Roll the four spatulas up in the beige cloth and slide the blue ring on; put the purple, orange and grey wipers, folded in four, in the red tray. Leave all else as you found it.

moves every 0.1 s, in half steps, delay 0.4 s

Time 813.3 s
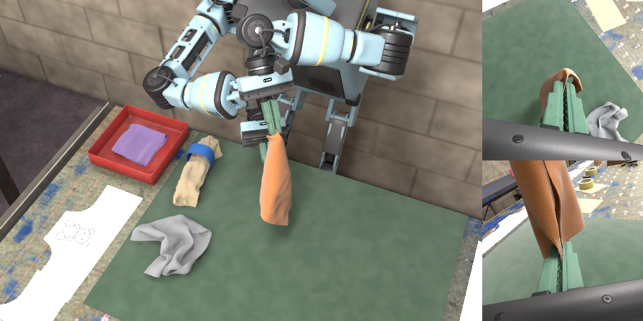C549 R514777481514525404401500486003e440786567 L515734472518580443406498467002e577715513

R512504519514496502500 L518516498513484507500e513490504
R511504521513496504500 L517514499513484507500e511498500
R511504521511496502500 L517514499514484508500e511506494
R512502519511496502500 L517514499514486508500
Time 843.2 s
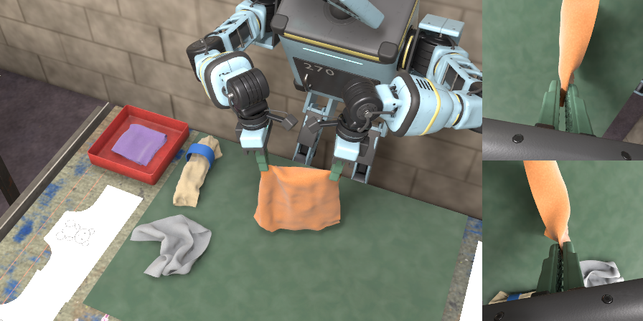C549 R509765473514598484481486403004e475745547 L547764466480597490519514597008e630735487

hold
hold
R502502524501500499500 L502504524501500499500
R504506548503500500500e457506520 L504506548503500500500
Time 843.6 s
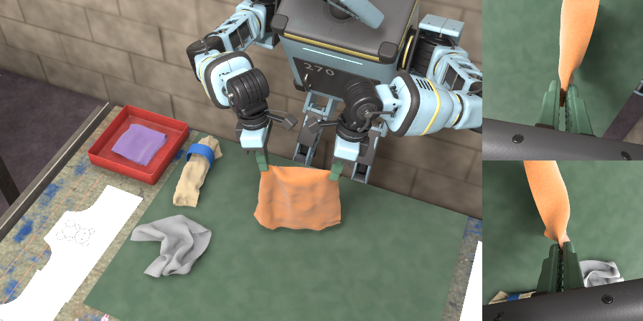C549 R509765473514598484481486403004e475745547 L547764466480597490519514597008e630735487

R503506558503500500500e451498526 L505506556503500500500
R505506559504500498500e457500525 L506506558504500498500
R505506556506500500500e463500525 L505508556506500500500
R505508556507500498500e463496525 L506508555506500500500
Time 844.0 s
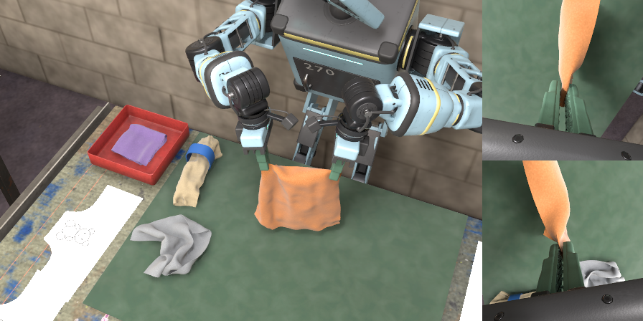C549 R510766475515598484481487403004e473746548 L547765468481598490519514597008e630735487

R506508558e466496528 L506506555504500498500
R505508556504500498500 L505506556504500498500
R505506556506500500500 L505508556504500498500
R505506554506500500500 L506508555504500498500
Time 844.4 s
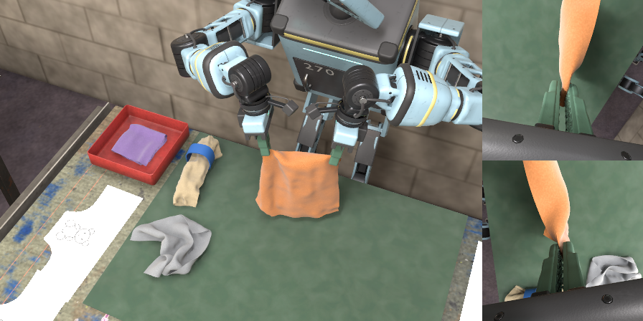C549 R510767488514598486481489402004e463746554 L548766481481598493519511598008e633735488

R506508555504500498500e473496526 L506508555506500500500
R505506556504500498500e471482534 L505506554506500500500e501496501
R503506558504502498500e474486531 L505506556504500498500e497492503
R505508556506500500500 L505508556504500498500e496488504
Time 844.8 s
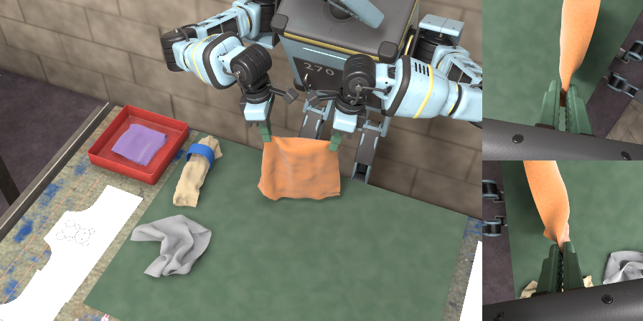C549 R512769500515598489481492402004e456746560 L549768493481598495519508598008e634734488

R505506554506500500500 L505508554504500498500e494490503
R506506555504500498500 L506508555504500498500
R505506556504500498500 L506506555506500500500
R503506552504500498500 L505506551506500500500
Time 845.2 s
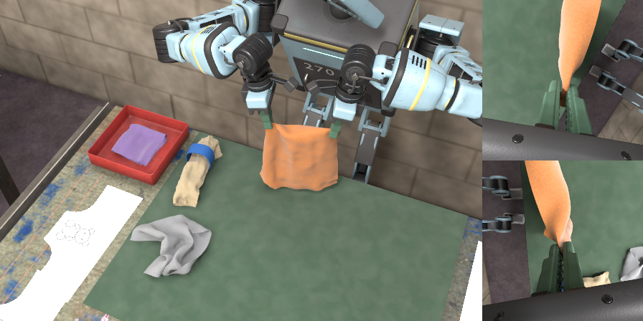C549 R513771513516598492481495402004e450745566 L551770506482598499519505598008e634733488

R504504531 L503504532
R502502510
hold
hold
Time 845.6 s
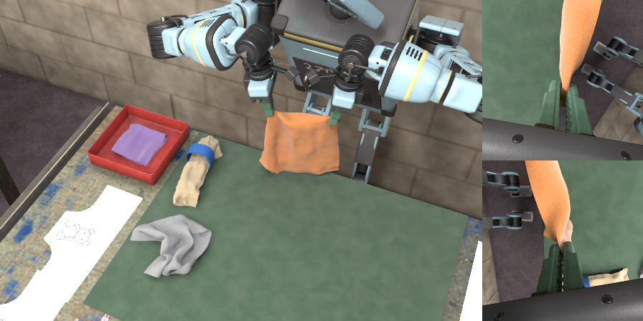C549 R514772525517598495481498402004e446746571 L552771518483598502519501598008e633731489

hold
hold
R498508496 L500508497
R498516493 L500518494
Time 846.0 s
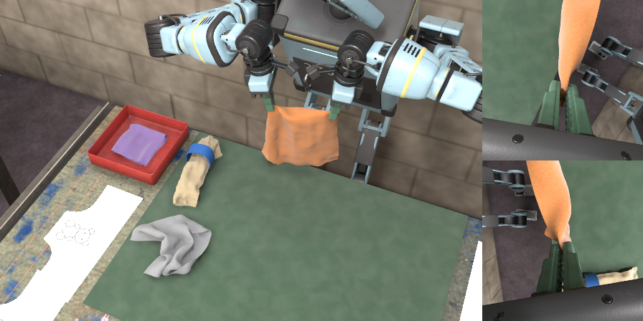C549 R514773530517598496481499402004e445746572 L552772522483598503519500598008e632731489

R498520493 L498520493
R498520493 L498520493
R498520493 L498520493
R500520494 L498520493
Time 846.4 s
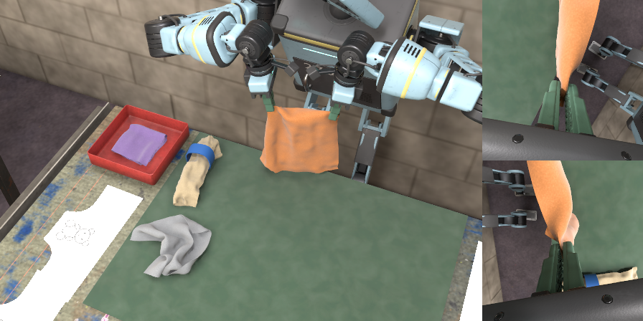C549 R514773529517598496481499402004e445747572 L552773522483598503519500598008e632731489

R500520494 L500520494
R500518492 L498518493
R497514486 L497514486
R495510479501500501500 L496510477500500497500
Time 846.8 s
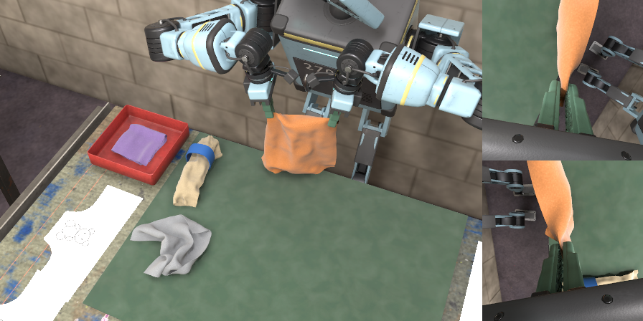C549 R514778528517598496481499402004e444749572 L552777520483598503519500598008e632734488

R495508473 L496508475e497502500
R495510473500500503500 L495510473e500502500
R493508475 L495508473499500499500
R496508475 L496508475
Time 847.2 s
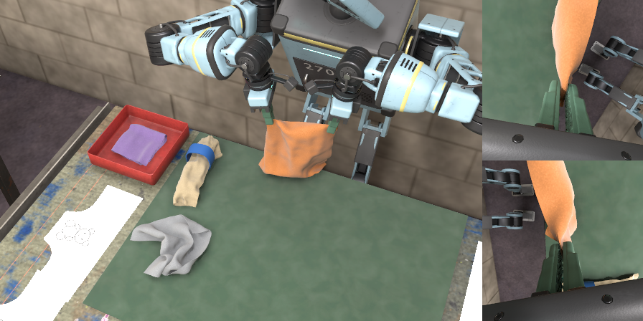C549 R513782526517598496481499402004e444752571 L551781518483598503519500598008e632736487

R496508475500502503500 L495508476
R495508473 L495508473499500499500
R495508473e508496491 L495508473
R493510475501500501500 L495510476500500497500
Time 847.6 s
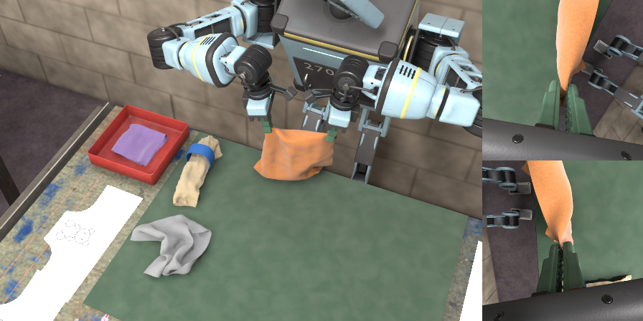C549 R512783520516599497481500402004e446752569 L550783512485599503519500598008e632737487

R495514473 L495516473
R495522470501500501500 L493522472501500499500
R495524470504500501500 L495524470504500498500
R493526472504500501500 L495524470504500498500
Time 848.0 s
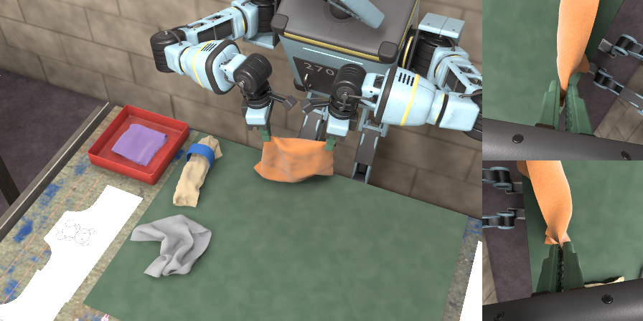C549 R511786514514599497481500402004e448753566 L549785506486599502519500598008e632739486

R493526472503500500500 L493526472503500497500
R496524472503500500500 L495524473503500497500
R495524470504500501500 L493524472
R495526470504500501500 L495526470501500499500e494512497
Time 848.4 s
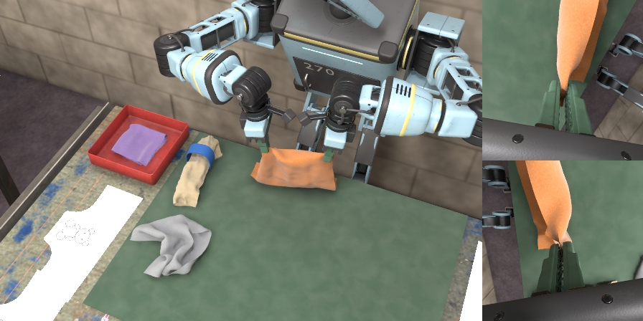C549 R510789508513599499481501402004e451754563 L548788501487599504519499598008e631743485

R495526470 L495526470504500498500e494510497
R495524470503500500500 L493524472504500498500
R493524472504500501500 L496524472503500497500
R493526472 L495526470
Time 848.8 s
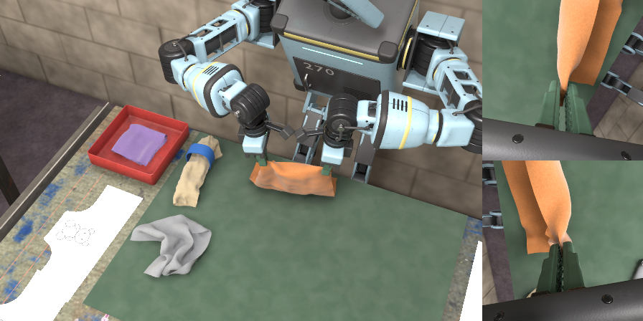C549 R509795501513599502481505402004e454757559 L547795494489599507519496598008e630746484

R495526473e518502484 L493526472
R495526473499500501500 L495526473
R495524473 L496524475497500500500
R496526475499500501500 L496526475
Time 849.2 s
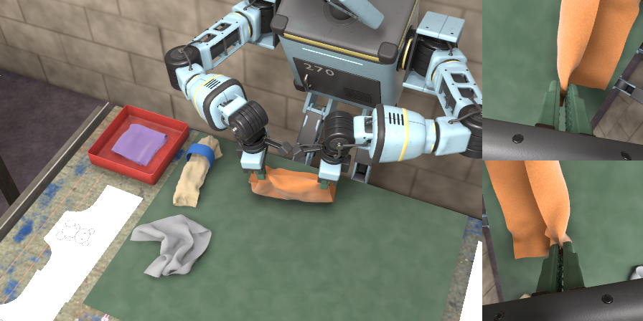C549 R507801495512599506481508402004e459760556 L546800487491599510519492598008e628749484

R495526473497500503500 L495526473497500500500
R495526473 L495526473
R495526473497502500500 L495526473497500500500
R495526473496502502500 L495526473
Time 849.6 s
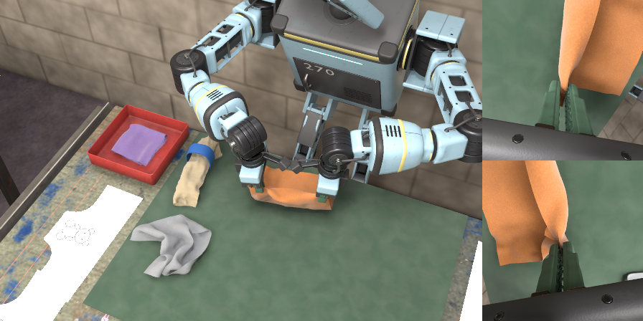C549 R506807489512599505481508402004e462761553 L544806481492599509519493598008e626753483

R495526476 L493526475496500499500
R493526475499500501500 L495526473
R495526473497500500500 L495526473497498500500e492506500
R496526475496500502500 L496524475
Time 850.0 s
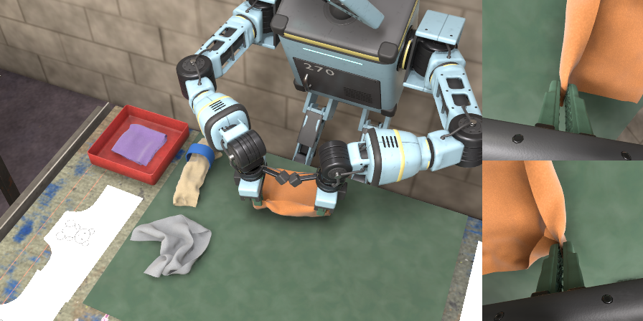C549 R505812483511599504481506402004e466764550 L543811476492599508519494598008e624756483

R496522477 L497520480497500500500
R495516482 L497516483
R497514486497500500500 L495514485496500502500
R497514486 L497514483
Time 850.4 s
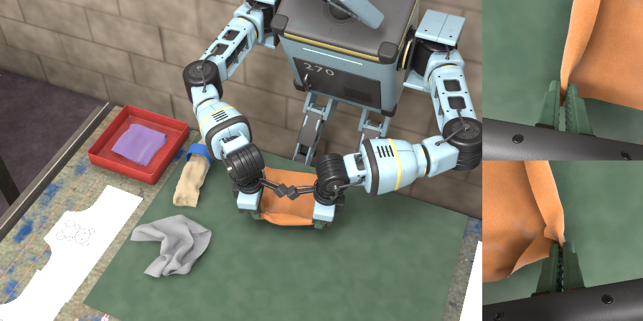C549 R504818477510599502481504402004e470766548 L542818469492600506519496598008e622758483

R498514484497500500500 L498514484497500500500
R498514484 L498514484
R495514485499502501500 L497514486497500500500
R497512486497502503500 L497514486
